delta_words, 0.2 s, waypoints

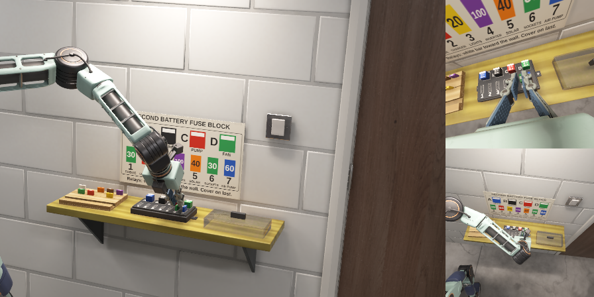R -105 558 1634, 21 71 67, 95 0 -30, 11. Base. Camera 1355, 1 23 97, 100 -6 0

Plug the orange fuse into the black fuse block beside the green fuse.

R left 3 up 21 away 2 tipaway 0 open 10 B500501500
